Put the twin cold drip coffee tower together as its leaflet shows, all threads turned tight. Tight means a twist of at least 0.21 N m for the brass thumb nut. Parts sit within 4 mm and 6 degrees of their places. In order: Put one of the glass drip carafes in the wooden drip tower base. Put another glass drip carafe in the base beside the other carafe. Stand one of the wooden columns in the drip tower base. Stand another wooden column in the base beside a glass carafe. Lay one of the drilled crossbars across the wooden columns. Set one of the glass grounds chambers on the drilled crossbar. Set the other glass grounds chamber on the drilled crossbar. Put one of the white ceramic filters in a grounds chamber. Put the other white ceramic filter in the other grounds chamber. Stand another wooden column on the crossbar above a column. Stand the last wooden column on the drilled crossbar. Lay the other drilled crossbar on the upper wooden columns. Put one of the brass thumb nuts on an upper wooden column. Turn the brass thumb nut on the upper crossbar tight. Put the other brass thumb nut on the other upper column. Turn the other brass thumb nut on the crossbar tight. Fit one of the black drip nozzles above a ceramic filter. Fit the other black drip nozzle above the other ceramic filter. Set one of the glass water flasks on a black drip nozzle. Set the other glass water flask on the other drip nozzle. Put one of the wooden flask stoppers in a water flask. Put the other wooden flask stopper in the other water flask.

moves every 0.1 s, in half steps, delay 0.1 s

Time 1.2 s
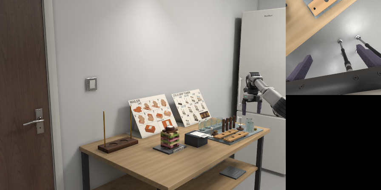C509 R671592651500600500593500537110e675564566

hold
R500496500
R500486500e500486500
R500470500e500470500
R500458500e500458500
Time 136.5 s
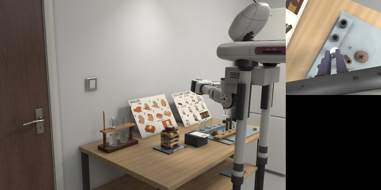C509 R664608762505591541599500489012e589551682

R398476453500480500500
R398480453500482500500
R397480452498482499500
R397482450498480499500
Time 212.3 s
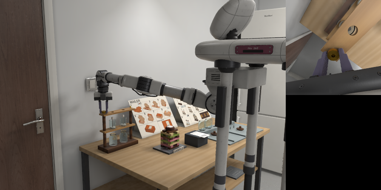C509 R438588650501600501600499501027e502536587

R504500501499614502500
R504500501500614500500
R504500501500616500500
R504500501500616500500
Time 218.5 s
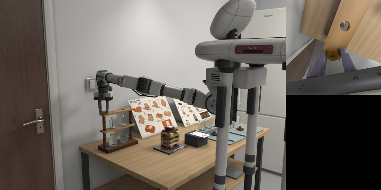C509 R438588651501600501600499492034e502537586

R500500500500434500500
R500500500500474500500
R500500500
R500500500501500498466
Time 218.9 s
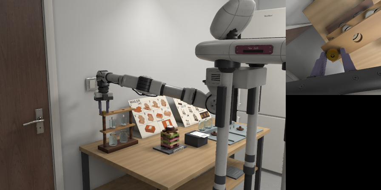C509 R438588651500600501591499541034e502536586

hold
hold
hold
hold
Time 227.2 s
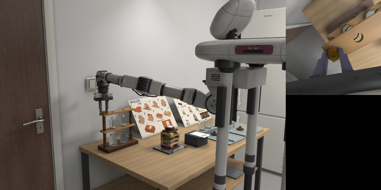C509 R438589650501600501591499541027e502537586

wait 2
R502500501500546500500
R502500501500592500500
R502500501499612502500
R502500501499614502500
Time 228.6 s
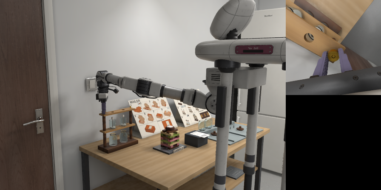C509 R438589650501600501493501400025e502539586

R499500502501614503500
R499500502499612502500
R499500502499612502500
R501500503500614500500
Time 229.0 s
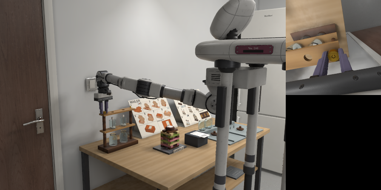C509 R438589650501600501422501437025e501540586

R501500503500614500500
R501500503502614501500
R501500503501614503500
R503500503501614503500
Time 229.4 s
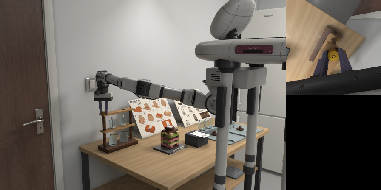C509 R438589650501600501401501515025e501540586

R503500503499614502500
R503500503500614500500
R504500501500612500500
R506500502500612500500
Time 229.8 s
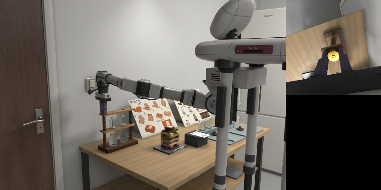C509 R438589650501600501444499583025e501541586

R506500502500614500500
R506500502500614500500
R504500501499614502500
R504500501499606502500
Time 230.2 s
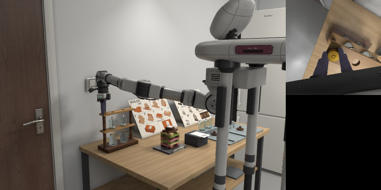C509 R438589650501600501522499598025e501541586

R504500500500568500500
hold
R504500500
hold
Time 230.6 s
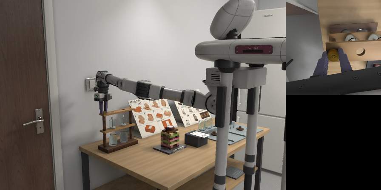C509 R438589651500600501558499581025e501541586

R504500500498500499510
R504500500498500499509
hold
hold
R499500497501492498500
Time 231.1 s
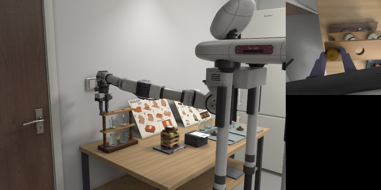C509 R438589651500600501559499581035e501541586

R498500499501454498500
R500500500500414500500
R502500501500392500500
R500500500500388500500
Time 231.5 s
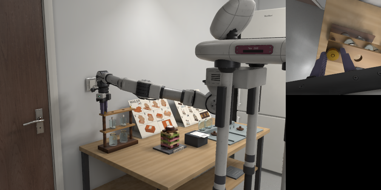C509 R438589651501600501521499598034e501541586

R498500499501388498500
R500500500501388498500
R500500500500388500500
R500500500500388500500
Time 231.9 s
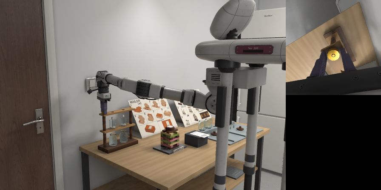C509 R438589651501600501443500582034e501541586

R500500500501388498500
R500500500501388498500
R500500500500390500500
R500500500500390500500
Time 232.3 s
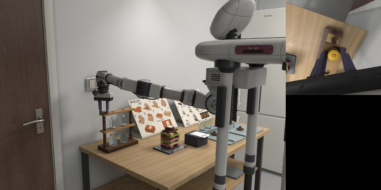C509 R438589651501600501401501515034e501540586

R500500500501388498500
R500500500501388498500
R500500500500388500500
R500500500500388500500
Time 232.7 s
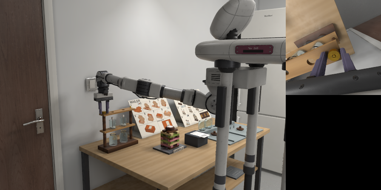C509 R438589651501600501421501439034e501540586

R500500500501388498500
R500500500501396498500
R500500500500434500500
R500500500500474500500
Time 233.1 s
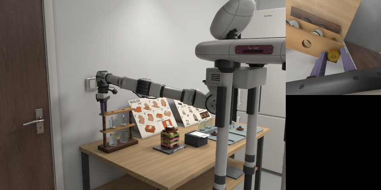C509 R438589651501600501485501401034e501539586

hold
R500500500500500500466
hold
hold
hold
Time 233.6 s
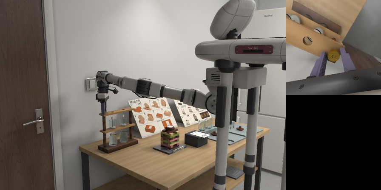C509 R438589651501600501490501401034e501539586

hold
hold
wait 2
R500500500500540500500
R500500500500582500500
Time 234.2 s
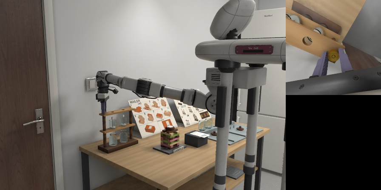C509 R438589650501600501487501401027e501539586

R500500500499600502500
R499500502499600502500
R499500502500600500500
R501500503500600500500
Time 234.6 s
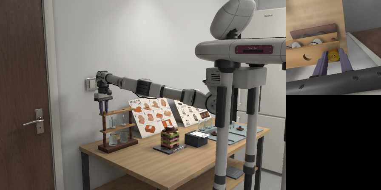C509 R438589650501600501426501433027e501540586

R501500503500600500500
R501500503500600500500
R501500503501600503500
R503500503501600503500
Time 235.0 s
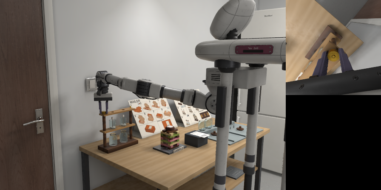C509 R438589650501600501400501499027e501540586

R503500503500600500500
R503500503500602500500
R504500501500602500500
R504500501500594500500
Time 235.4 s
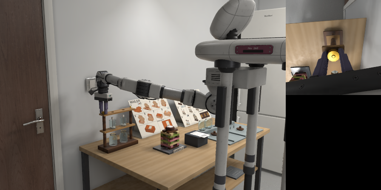C509 R438589650500600501425500566027e501541586

R504500501500560500500
hold
hold
hold
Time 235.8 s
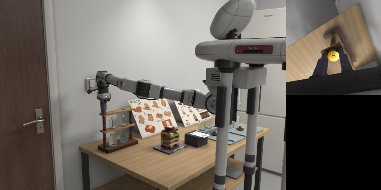C509 R438589650500600501453499588027e501541586

R504500501500538500500
R504500501500570500500
R504500501500554500500
hold
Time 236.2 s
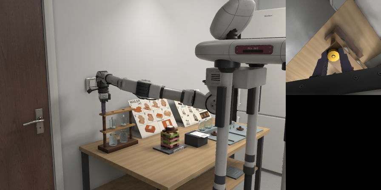C509 R438589650500600501481499598027e501541586

hold
R504500500501502498500
hold
hold
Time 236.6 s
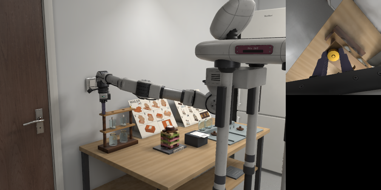C509 R438589650500600501485499599027e501541586

R504500501498538499500
R504500501498570499500
R502500501500556500500
hold
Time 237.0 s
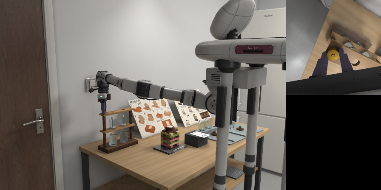C509 R438589650501600501515499599027e501541586

hold
R500500500500500500500
R500500500500500500510
R500500500500500500508
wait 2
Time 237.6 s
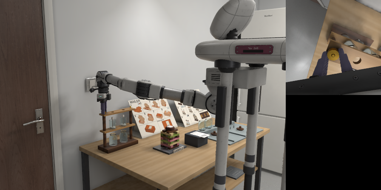C509 R438589650501600501519499598026e501541586

hold
hold
R500500500500494500500
R500500500500462500500
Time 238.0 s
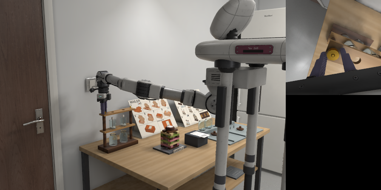C509 R438589650501600501519499598034e501541586

R500500500500426500500
R500500500500408500500
R500500500500404500500
R500500500501404498500
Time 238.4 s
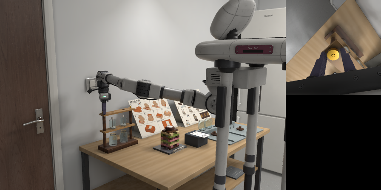C509 R438589651501600501467500594034e501541586

R500500500501404498500
R500500500500404500500
R500500500500404500500
R500500500500404500500
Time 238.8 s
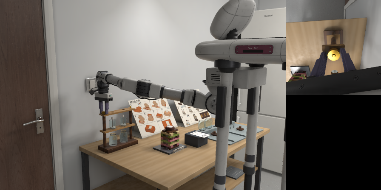C509 R438589651501600501414500551034e501541586

R498500499500406500500
R500500500500406500500
R500498500501410498500
R500498500501442498500
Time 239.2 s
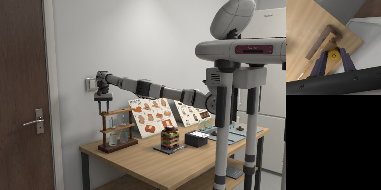C509 R438589651501600501401501485034e501540586

R500500500500478500500
hold
R500500500500500500466
hold
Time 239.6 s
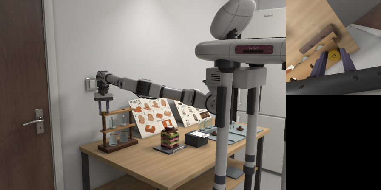C509 R438589651501600501405501467034e501540586

hold
hold
R502500501500502500500
hold
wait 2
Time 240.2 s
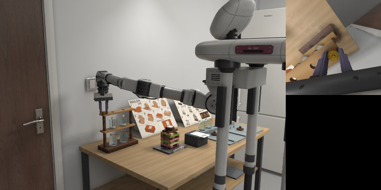C509 R438589650501600501406501467026e501540586

R502500501500528500500
R502500501500556500500
R502500501500568500500
R502500501500566500500
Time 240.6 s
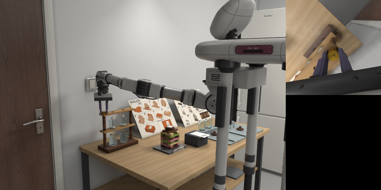C509 R438589650501600501400501491026e501540586

R502500501500544500500
hold
hold
hold
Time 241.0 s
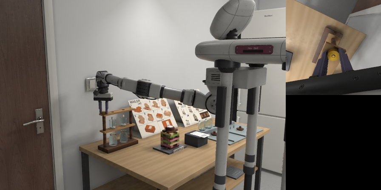C509 R438589650501600501401501515027e501540586

R504500501500528500500
R504500501500550500500
R502500501500540500500
hold
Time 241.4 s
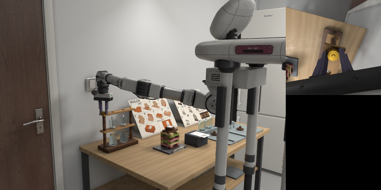C509 R438589650501600501406500535027e501540586

hold
hold
R502500501500528500500
R502500501500554500500
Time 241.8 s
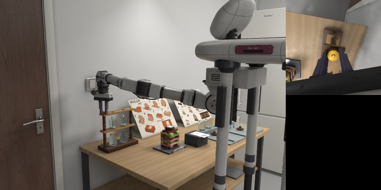C509 R438589651501600501408500540026e501541586

R503500499500566500500
R501500498500562500500
R501500498500542500500
R502500501500518500500
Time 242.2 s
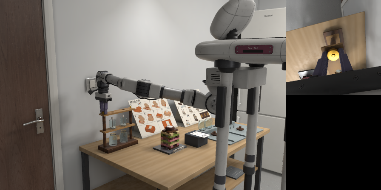C509 R438589651501600501433500574027e501541586

hold
hold
R501500498500526500500
R501500498500544500500
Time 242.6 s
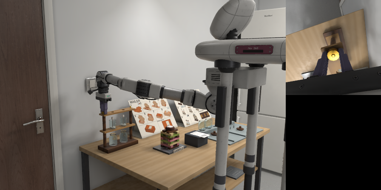C509 R438589651501600501437499578026e501541586

R501500498500534500500
hold
hold
R500500500500528500500
